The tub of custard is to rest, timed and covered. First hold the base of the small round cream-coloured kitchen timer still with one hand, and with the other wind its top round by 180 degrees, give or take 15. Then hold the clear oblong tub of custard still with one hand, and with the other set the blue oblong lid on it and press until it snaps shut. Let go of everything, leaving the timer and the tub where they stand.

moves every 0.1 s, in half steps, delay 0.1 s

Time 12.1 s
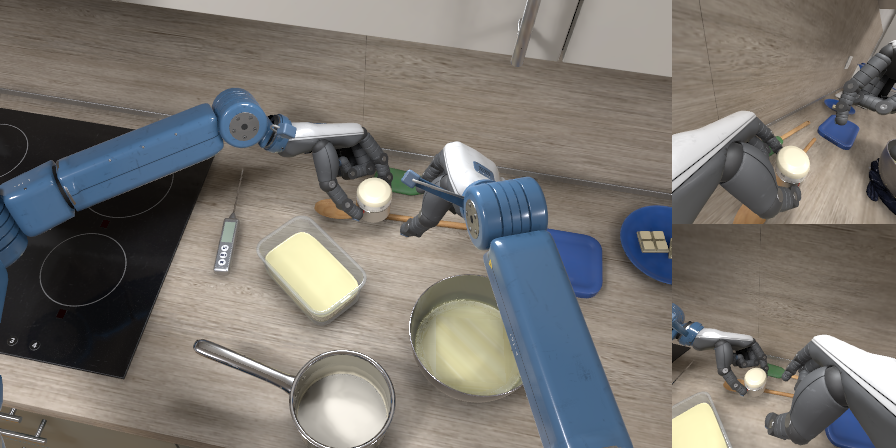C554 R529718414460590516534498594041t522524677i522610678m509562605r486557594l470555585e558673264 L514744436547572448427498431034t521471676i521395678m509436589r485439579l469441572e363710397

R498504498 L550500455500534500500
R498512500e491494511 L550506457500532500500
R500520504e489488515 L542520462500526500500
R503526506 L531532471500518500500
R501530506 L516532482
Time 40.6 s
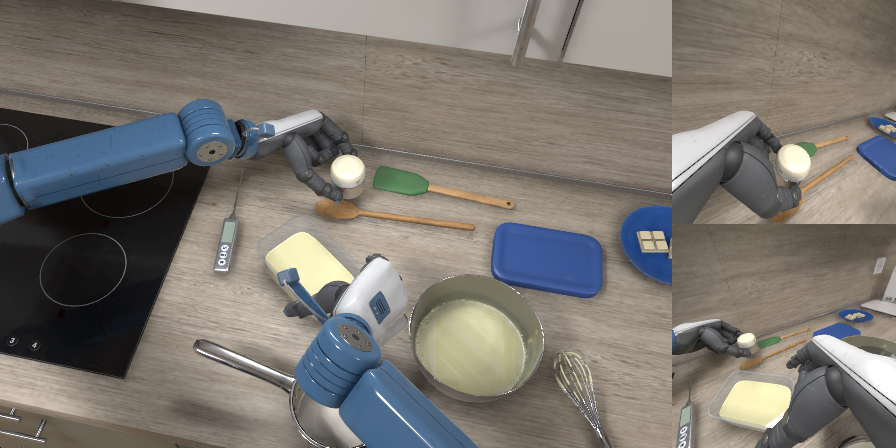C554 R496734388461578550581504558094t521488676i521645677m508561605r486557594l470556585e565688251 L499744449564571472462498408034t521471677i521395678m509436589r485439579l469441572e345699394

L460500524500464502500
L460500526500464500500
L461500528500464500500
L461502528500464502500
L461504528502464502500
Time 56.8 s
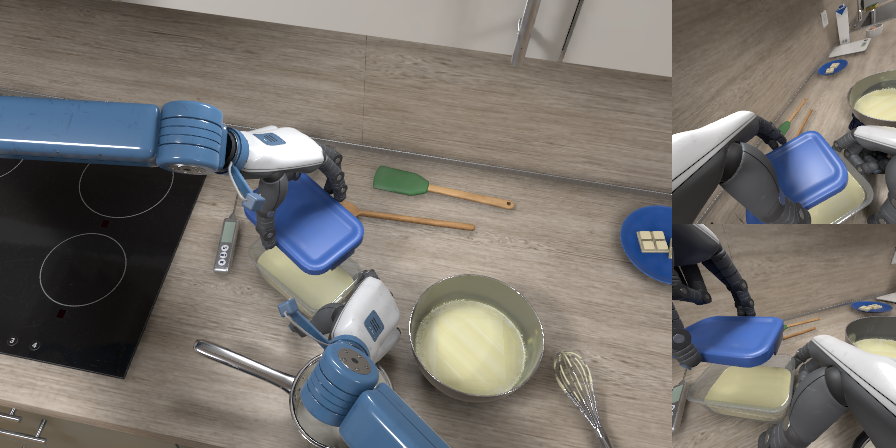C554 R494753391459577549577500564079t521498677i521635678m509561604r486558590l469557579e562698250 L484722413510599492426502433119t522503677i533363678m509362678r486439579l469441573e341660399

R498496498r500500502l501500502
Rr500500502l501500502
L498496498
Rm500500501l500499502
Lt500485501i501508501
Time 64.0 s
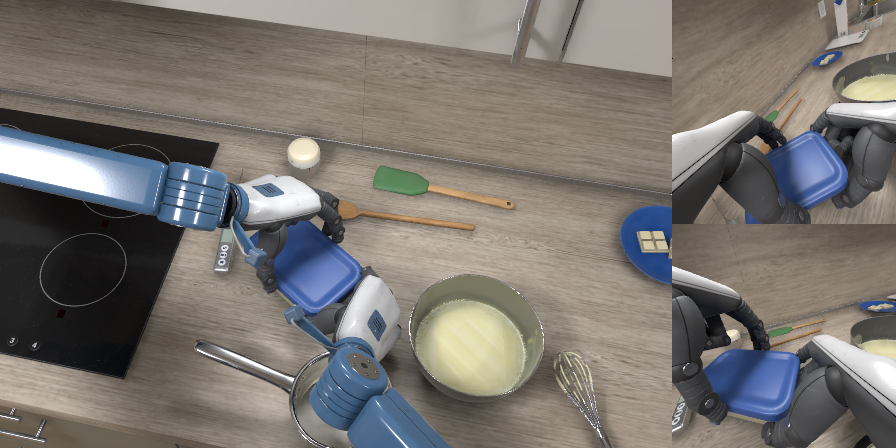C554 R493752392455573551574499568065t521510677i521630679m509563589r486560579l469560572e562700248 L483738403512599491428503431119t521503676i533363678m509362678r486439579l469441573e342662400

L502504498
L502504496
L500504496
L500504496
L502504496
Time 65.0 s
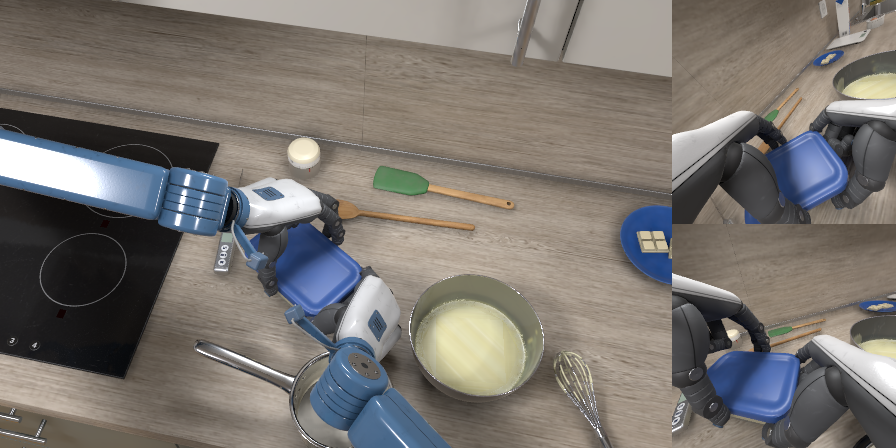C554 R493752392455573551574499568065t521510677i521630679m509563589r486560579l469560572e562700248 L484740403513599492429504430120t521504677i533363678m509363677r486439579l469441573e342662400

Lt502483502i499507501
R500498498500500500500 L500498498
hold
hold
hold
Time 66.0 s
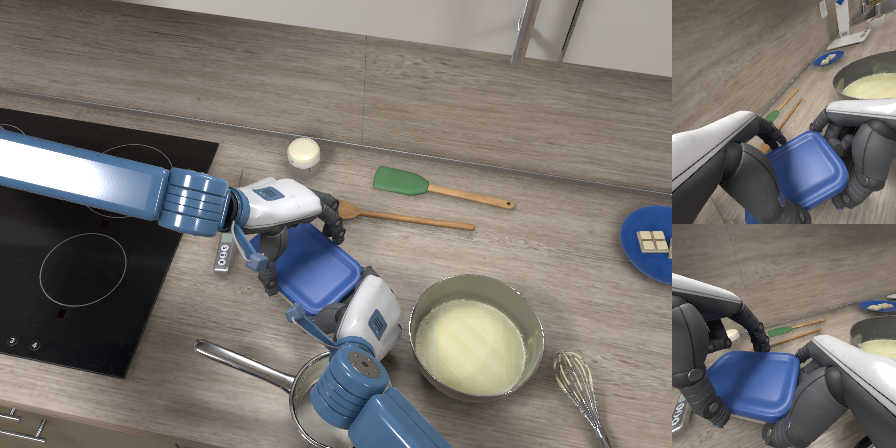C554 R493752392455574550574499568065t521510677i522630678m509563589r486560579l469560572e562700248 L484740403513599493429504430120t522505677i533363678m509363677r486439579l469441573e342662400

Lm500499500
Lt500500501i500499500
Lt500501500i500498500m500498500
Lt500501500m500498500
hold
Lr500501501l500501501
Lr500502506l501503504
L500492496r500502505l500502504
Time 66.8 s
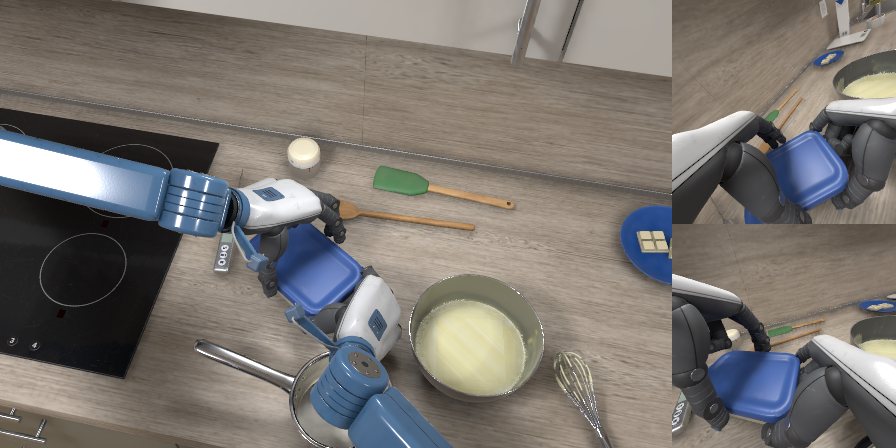C554 R493752392455574550574499568065t521510677i521630678m509563589r486560579l469560572e562699248 L484740403513599493429504430126t521507677i533360678m509360677r486439580l469441573e342662400

L500486496r500502509l501502507
L500482498r500500506l501501506
L500478498500500502500r500500505l501500504
L500478498500500504500r500500503l501500502
L502482498500502504500i501500500l500500503
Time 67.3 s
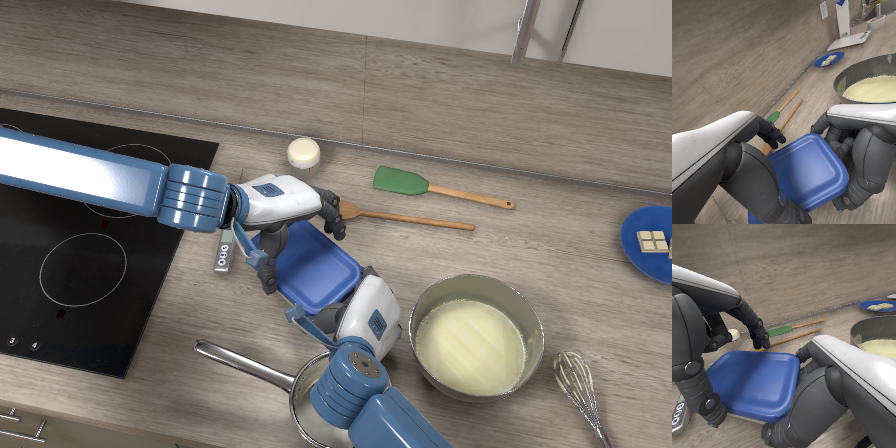C554 R493752392455574550574499568065t521510677i521629678m509563589r486560579l469560572e562700248 L484737403512599493429504430126t521507677i533360678m509360677r486441590l469444581e342662400

L502488498r500501502
L500494498500500502500r500501502
Ll501500501
hold
Lt500499500i500501500m499501500
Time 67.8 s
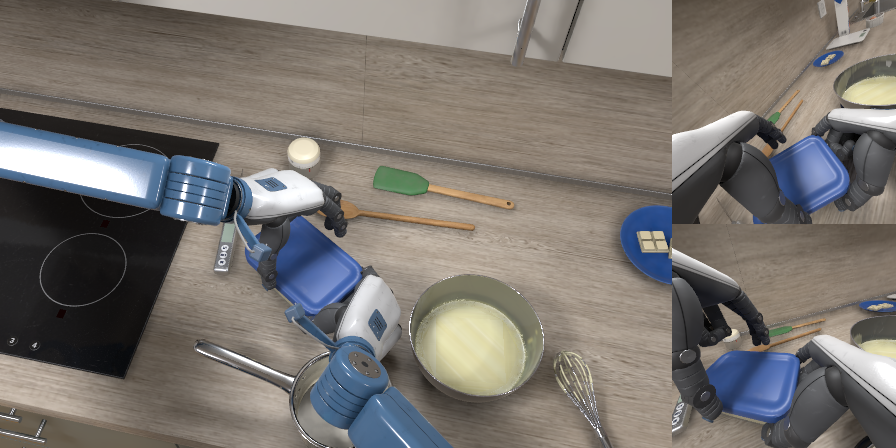C554 R493752392455574550574499568065t521510677i521629678m509563589r486560579l469560572e562700248 L484735403510599493428502430126t521507677i534360678m509360677r486443593l470444585e343662400

Lt500496500i500505500m499505500
Lt500493500i500508500m500508500
Lt500490500i500510500m500510501
Lt500489500i500510500m500511501
Lt500495500i500506500m500505500
Lt500496500i500505500m500505500
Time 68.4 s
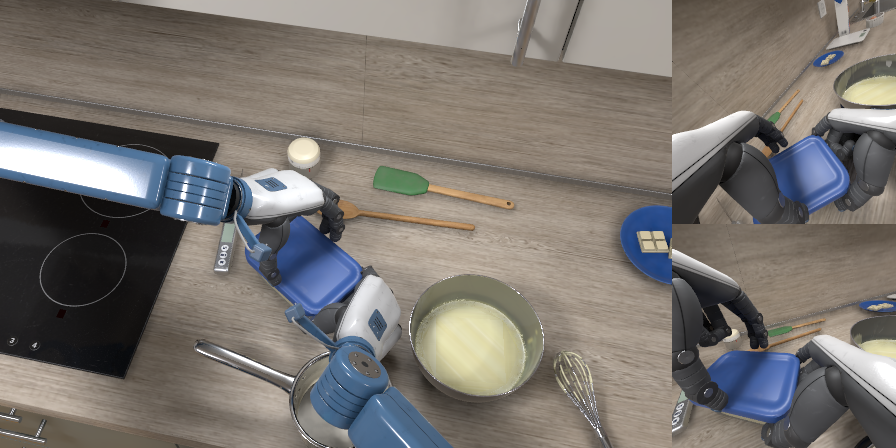C554 R493752392455574550574499568065t521510677i521629678m509563589r486560579l469560572e562700248 L484735403510599493428502430101t522495677i534373678m509373678r486443593l470444585e343662400

Lt500499500i500502500m500501500
Lt500495500i500503500m500503500r500500499l500500499
L500500496t500499500i500501500r500500501l500501500
L500504496t500498500i500502500
L500510496i500500501r500500501
L502512496
L500514496i500499500l500499500
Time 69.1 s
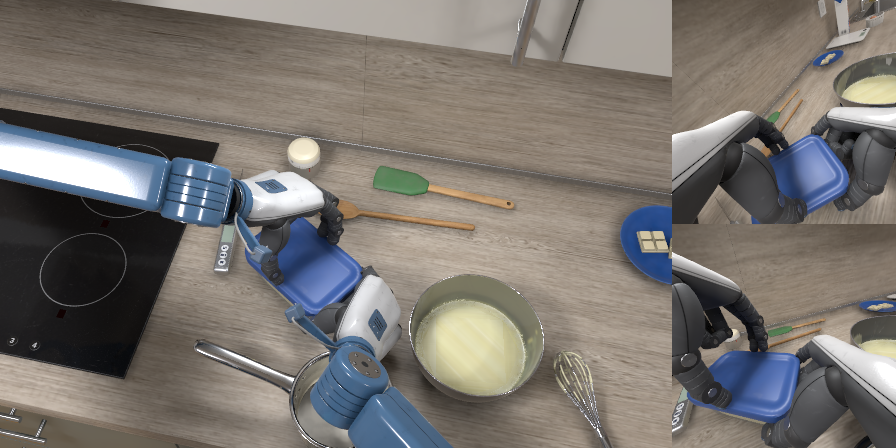C554 R493752392455574550574499568065t521510677i521630678m509563589r486560579l469560572e562699248 L484736403510599493428502430093t522491677i534377678m509376678r486443594l470445585e343663401

L500520496t500499500
L500526496
L499530494
L499534494m500499502
L499536494t500497501
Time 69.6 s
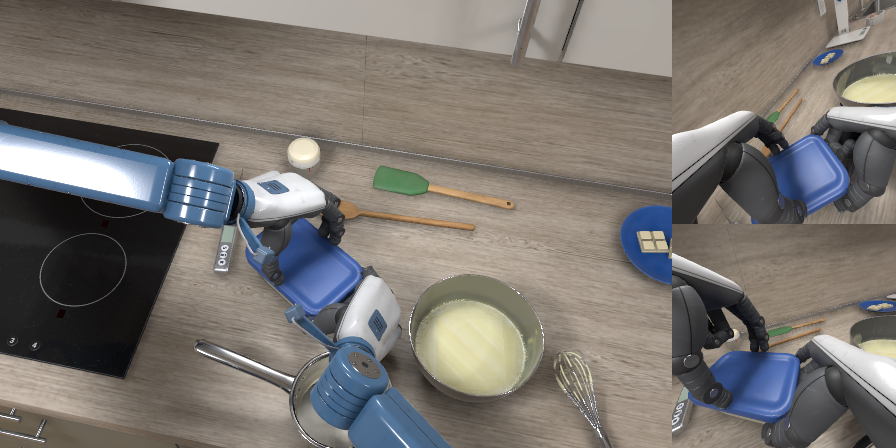C554 R493752392455574550574499568065t521510677i521630678m509563589r486560579l469560572e562700248 L484736403509599493428502430095t521493676i534376678m509377677r486443594l469444585e345663401

hold
Lt501496501m500498503
Lt501495501m501497503
hold
Rt500508500i501491501 Li500499500m501495503
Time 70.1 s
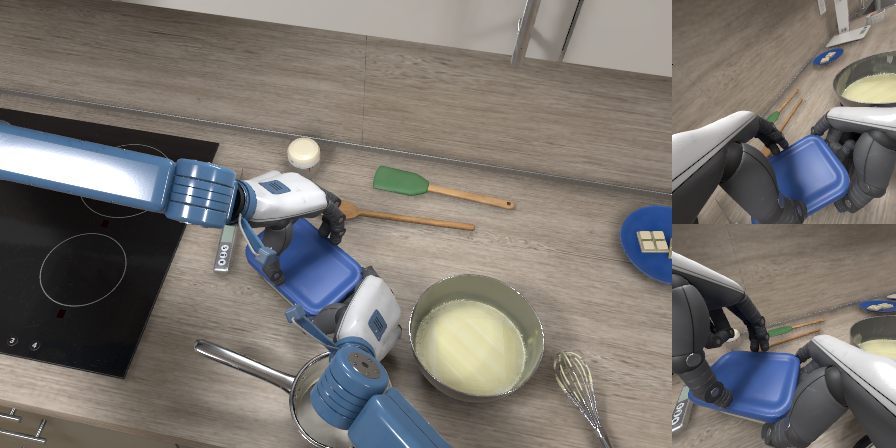C554 R493752392455574550574499568065t521510677i521630678m509563589r486560579l469560572e562700248 L485736403509599493428502430095t521493677i534376678m509378677r486443594l469444585e345664401

Rt500504500i501496501 L497524494t501499501i500496500m500491503
Rt500499500i500500501 L497502494t501503500i500492500m500486502
Ri500501500 L488470501t501509500i500490500m500480501
Rt500499500 L471436515t500513500i500491500m500478500
Rt500499500i500501499 L449422529t500509500m500494499
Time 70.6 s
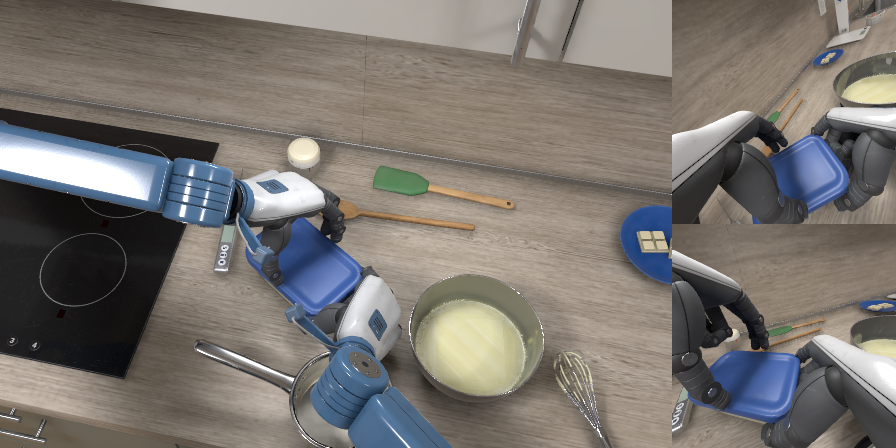C554 R493753392455574550574500568067t521509677i521631678m509563589r486560579l469560572e562700248 L484734403509599493428502430107t522495677i534368678m509365679r486443594l469444585e343663400

Rt500499500i500502500 L430434539m500503499
Rt500494500i500505500m500500502r500499501l500499501 L428450541m500507499
Rt500488500i500508500m500499508r500500505l501497504 L438460538
Rt500486500i500507501r500498505l501497508 L457472528
Rt500487500i500509499m499499514r500498510l501498505 L472482519
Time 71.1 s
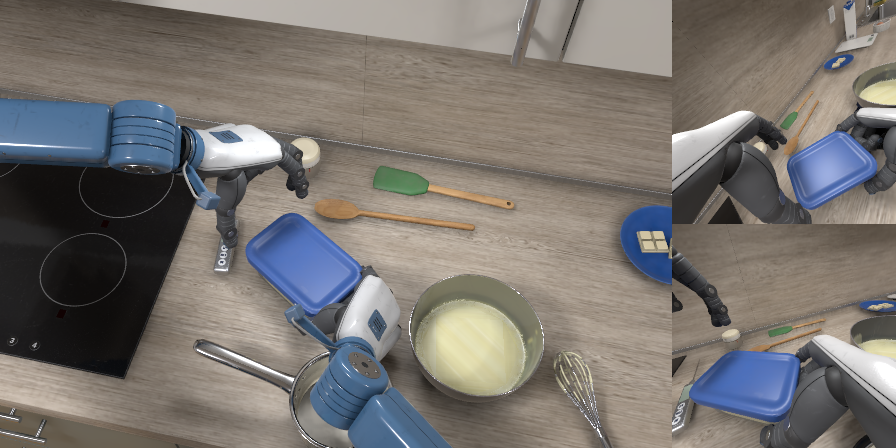C554 R493752392454574550574499568076t521503677i521637678m509563592r486560581l469558574e562700248 L467719414510599493428502431120t522504677i534363678m509362678r486443594l469444585e326649389

Rt500490499i500508498m499501511 L483490510
Ri500505499m499502512r500499506l501500502 L492494501
R497492494m500501509r500500503
R497480488i500499501m500500507r500500503l500500502
R499464492m500500504l500500502
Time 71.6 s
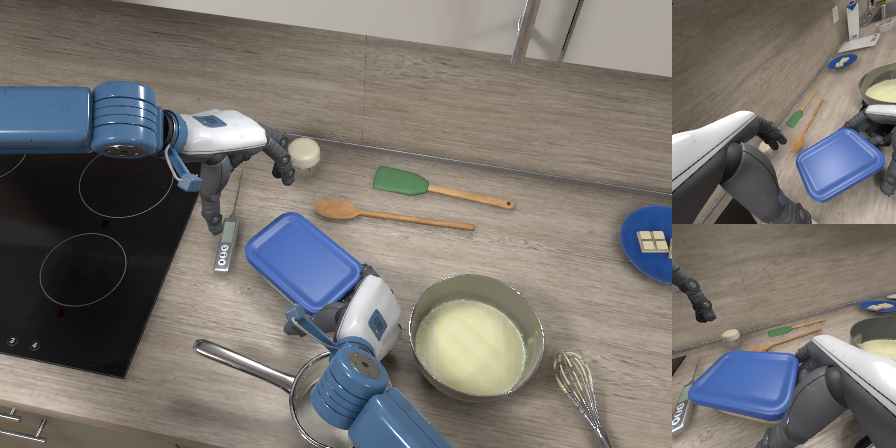C554 R493752392455574550574499568097t521487676i521648676m508563610r486557592l470556580e562699248 L463716417510599493428502430120t522504677i534363678m509363678r486443594l469444585e323647386

R500450500m500499500l500500502
R500444504m500499497l500500502
R500442504m500499496l501500502
R500442500m500499495
R501442494m500500495l501499501
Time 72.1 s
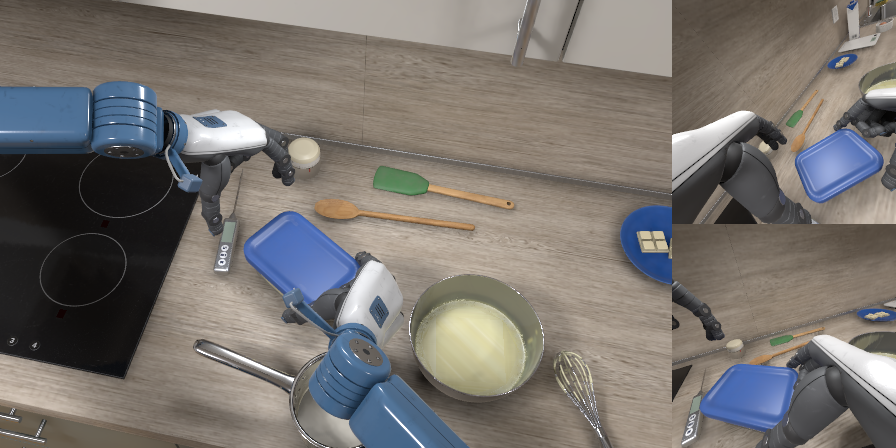C554 R493740392455573551574499567095t521487676i521645677m508562610r486557594l469556583e564692249 L463716417510599493428502430120t522504677i534363678m509363678r486443594l469444585e323647386

R509446487l500499501
R518452476
R525456471
R527458469
R525462471
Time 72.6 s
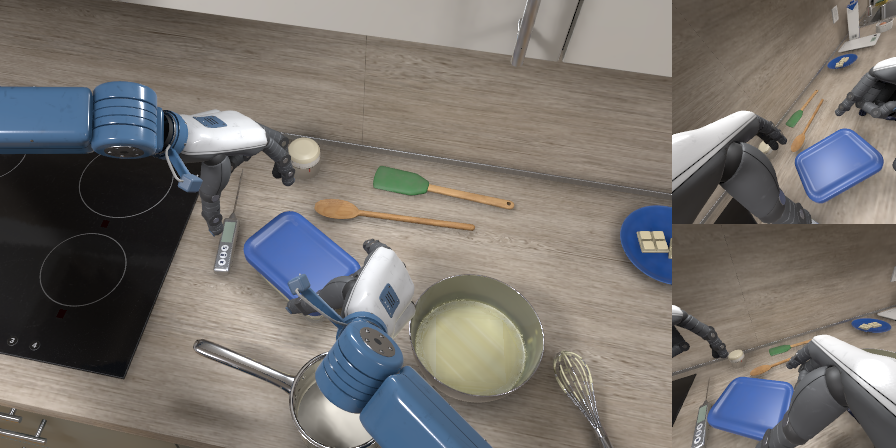C554 R497726388455573551574499567095t521487676i521645677m508562605r486557594l470555585e569683245 L463716417510599493428502430120t522504677i534363678m509363678r486443594l469444585e323647386

R520468476
R514476482
R511484487
R505490491
hold
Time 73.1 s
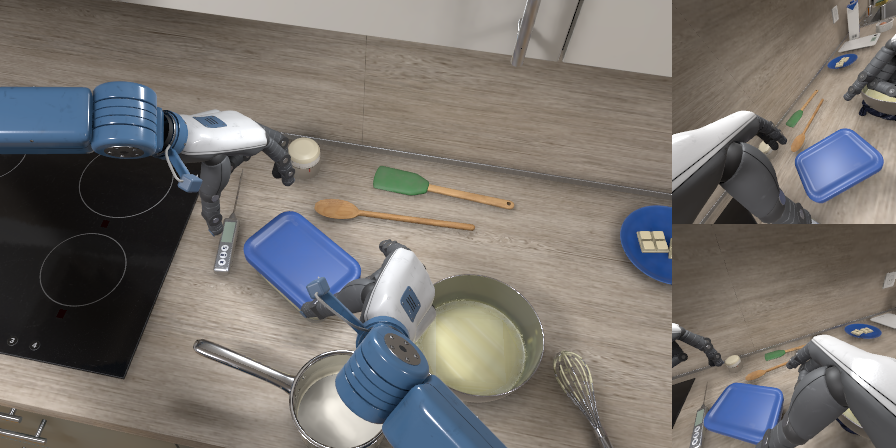C554 R502719383455573551574499567095t521487676i521645677m508562605r486557594l470555585e573678239 L463716417510599493428502430120t522504677i534363678m509363678r486443594l469444585e323647386

hold
hold
R500498496
hold
hold
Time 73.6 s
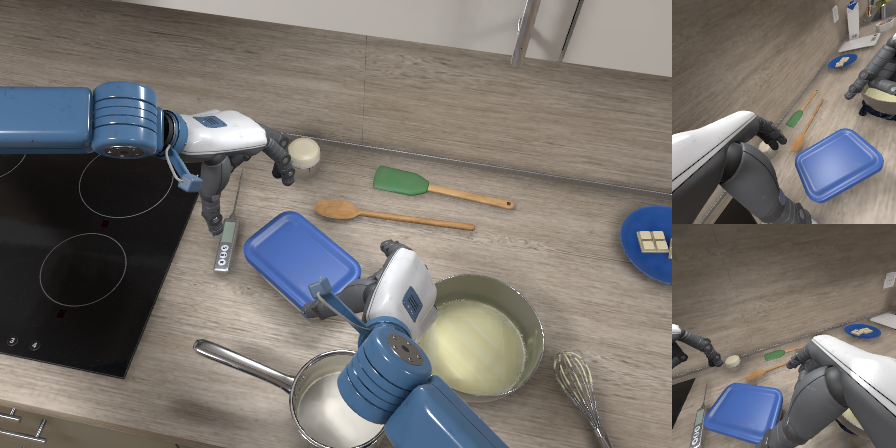C554 R503718382455573550574499568095t521487676i521645677m508562605r486557594l470555585e573678239 L463716417510599493428502430120t522504677i534363678m509363678r486443594l469444585e323647386

hold
hold
hold
hold
hold
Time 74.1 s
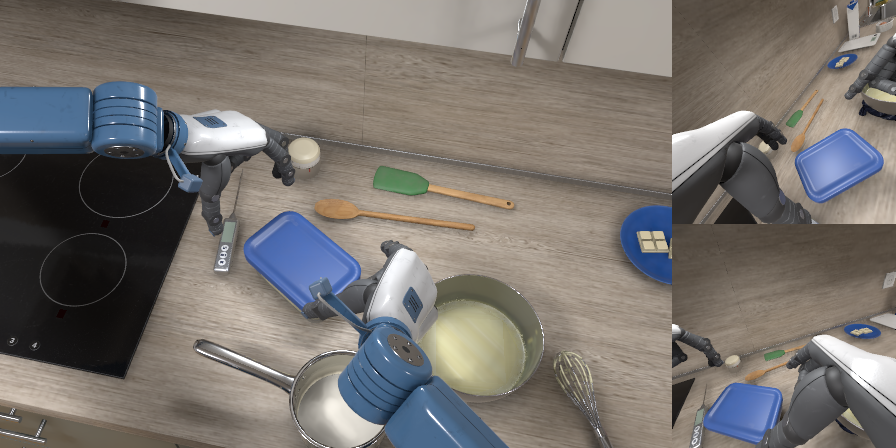C554 R503718382455573550574499568095t521487676i521645677m508562605r486557594l470555585e573678239 L463716417510599493428502430120t522504677i534363678m509363678r486443594l469444585e323647386

hold
hold
hold
hold
hold
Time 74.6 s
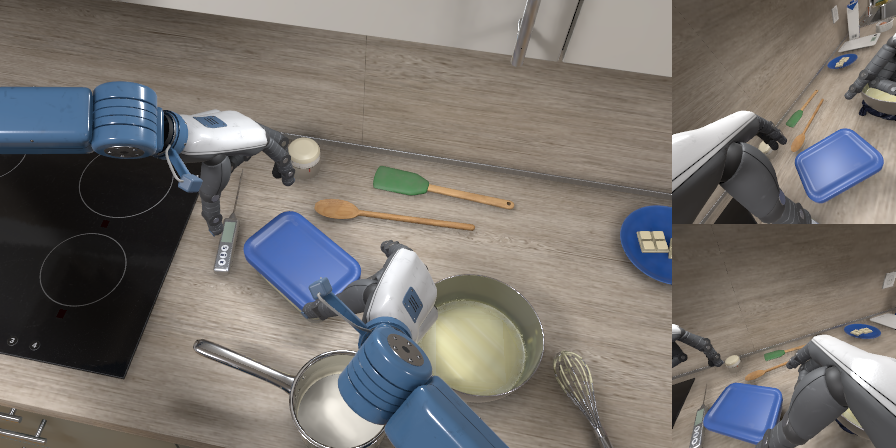C554 R503718382455573550574499568095t521487676i521645677m508562605r486557594l470555585e573678239 L463716417510599493428502430120t522504677i534363678m509363678r486443594l469444585e323647386

done
